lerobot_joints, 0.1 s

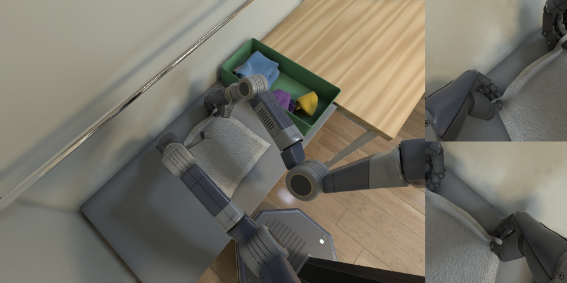R joints -30 42 53 69 -10 -66 -30, 625 -148 15, -1 10 -100, 99 17 0, 4, tips 16 41 122, 21 60 124, 4 60 124, -12 57 122, -27 59 109. L joints -31 37 29 67 -8 -63 -5, 619 45 15, -2 -10 -99, -98 18 0, 3, tips 16 -40 122, 21 -57 125, 4 -58 124, -13 -55 122, -28 -57 109. Torso joints 560. Camera 315 171 775, 28 -28 -92, -74 -67 -3
{"right_j1.pos": -30.4, "right_j2.pos": 42.1, "right_j3.pos": 53.0, "right_j4.pos": 69.1, "right_j5.pos": -9.7, "right_j6.pos": -66.1, "right_j7.pos": -30.0, "right_grip.pos": 4, "right_thumb_x.pos": 16.1, "right_thumb_y.pos": 41.3, "right_thumb_z.pos": 121.6, "right_index_x.pos": 20.8, "right_index_y.pos": 59.9, "right_index_z.pos": 124.5, "right_middle_x.pos": 4.0, "right_middle_y.pos": 59.7, "right_middle_z.pos": 123.8, "right_ring_x.pos": -12.3, "right_ring_y.pos": 57.0, "right_ring_z.pos": 121.6, "right_little_x.pos": -27.2, "right_little_y.pos": 59.0, "right_little_z.pos": 109.4, "left_j1.pos": -31.0, "left_j2.pos": 37.3, "left_j3.pos": 29.0, "left_j4.pos": 66.5, "left_j5.pos": -8.2, "left_j6.pos": -63.4, "left_j7.pos": -5.4, "left_grip.pos": 3, "left_thumb_x.pos": 16.1, "left_thumb_y.pos": -40.3, "left_thumb_z.pos": 121.9, "left_index_x.pos": 20.6, "left_index_y.pos": -57.4, "left_index_z.pos": 124.6, "left_middle_x.pos": 4.4, "left_middle_y.pos": -58.4, "left_middle_z.pos": 124.0, "left_ring_x.pos": -12.5, "left_ring_y.pos": -55.1, "left_ring_z.pos": 121.6, "left_little_x.pos": -28.0, "left_little_y.pos": -57.2, "left_little_z.pos": 109.5, "t1.pos": 560.2}

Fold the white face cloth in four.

{"right_j1.pos": -30.4, "right_j2.pos": 42.1, "right_j3.pos": 53.0, "right_j4.pos": 69.1, "right_j5.pos": -9.7, "right_j6.pos": -66.2, "right_j7.pos": -30.0, "right_grip.pos": 0, "right_thumb_x.pos": 17.0, "right_thumb_y.pos": 49.2, "right_thumb_z.pos": 118.5, "right_index_x.pos": 20.8, "right_index_y.pos": 51.8, "right_index_z.pos": 122.5, "right_middle_x.pos": 4.0, "right_middle_y.pos": 57.8, "right_middle_z.pos": 123.8, "right_ring_x.pos": -12.3, "right_ring_y.pos": 56.9, "right_ring_z.pos": 121.6, "right_little_x.pos": -27.1, "right_little_y.pos": 57.7, "right_little_z.pos": 109.4, "left_j1.pos": -31.1, "left_j2.pos": 37.4, "left_j3.pos": 29.0, "left_j4.pos": 66.6, "left_j5.pos": -8.3, "left_j6.pos": -63.5, "left_j7.pos": -5.4, "left_grip.pos": 0, "left_thumb_x.pos": 16.7, "left_thumb_y.pos": -50.5, "left_thumb_z.pos": 118.7, "left_index_x.pos": 20.9, "left_index_y.pos": -49.5, "left_index_z.pos": 121.8, "left_middle_x.pos": 4.6, "left_middle_y.pos": -55.3, "left_middle_z.pos": 123.0, "left_ring_x.pos": -12.5, "left_ring_y.pos": -54.3, "left_ring_z.pos": 121.6, "left_little_x.pos": -28.0, "left_little_y.pos": -55.5, "left_little_z.pos": 109.5, "t1.pos": 560.1}
